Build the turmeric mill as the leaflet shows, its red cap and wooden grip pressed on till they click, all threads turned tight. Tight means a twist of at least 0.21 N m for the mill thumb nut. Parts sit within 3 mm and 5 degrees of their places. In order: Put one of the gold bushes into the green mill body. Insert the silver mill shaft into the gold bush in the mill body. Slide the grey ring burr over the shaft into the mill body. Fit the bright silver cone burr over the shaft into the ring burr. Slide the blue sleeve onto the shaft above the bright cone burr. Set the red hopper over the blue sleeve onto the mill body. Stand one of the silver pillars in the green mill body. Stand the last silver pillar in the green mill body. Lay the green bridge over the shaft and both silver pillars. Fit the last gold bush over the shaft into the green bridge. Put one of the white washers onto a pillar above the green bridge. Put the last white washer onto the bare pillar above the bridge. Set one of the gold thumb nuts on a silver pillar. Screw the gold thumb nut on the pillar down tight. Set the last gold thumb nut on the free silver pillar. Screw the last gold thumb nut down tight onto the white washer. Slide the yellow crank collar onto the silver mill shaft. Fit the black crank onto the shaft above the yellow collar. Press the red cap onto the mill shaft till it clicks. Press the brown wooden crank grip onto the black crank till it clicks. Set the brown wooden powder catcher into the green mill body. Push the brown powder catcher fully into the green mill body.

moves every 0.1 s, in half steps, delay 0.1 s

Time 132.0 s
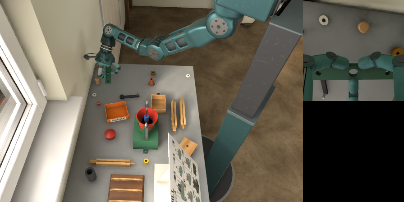C550 R441731489492600500540503592029t500483636i515509636m471517636e509669471

R500458500e500456500
R500458500e500456500
R500458500e500456500
R500456500e500456500
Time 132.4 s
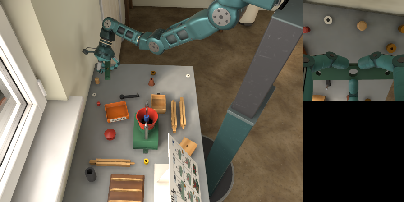C550 R441722489492600500540503592029t500483636i515509636m471517636e509660471

R500458500e500456500
R500456500e500456500
R500458500e500456500
R500466500e500456500
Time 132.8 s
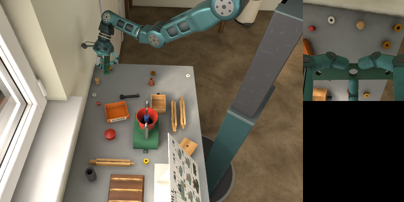C550 R441713489492600500540503592029t500483636i515509636m471517636e509651471

R501480498e500466500
hold
R500498500
hold
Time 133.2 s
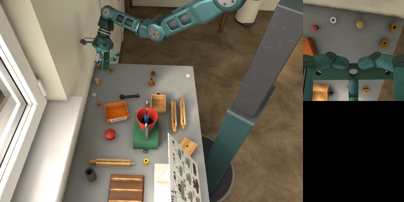C550 R441710489492600500540503592029t500483636i515509636m471517636e509646471

hold
hold
R514492480
R531486457
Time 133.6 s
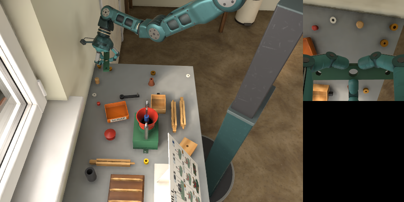C550 R442709488492600500540503592029t500483636i515509636m471517636e510648470

R546482433500502500500
R555478420500504500500
R561476411500504500500
R562476408500504500500
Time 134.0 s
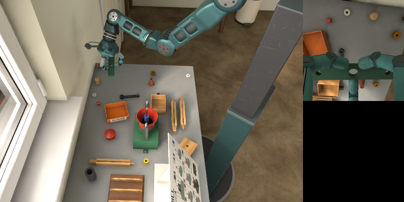C550 R453705472492600501542503591029t500483636i515509636m471517636e523661459

R562476408498504499500
R562476408498504499500
R562474408498504499500
R562476408500504500500
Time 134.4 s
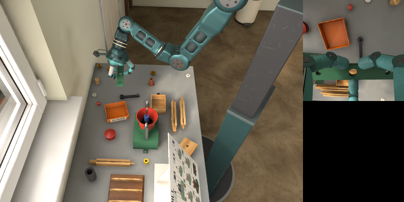C550 R466700453492600501544503590029t500483635i515509636m471517636e536669449

R562476408500504500500
R562476410500504500500
R562476408498504499500
R562476408498504499500
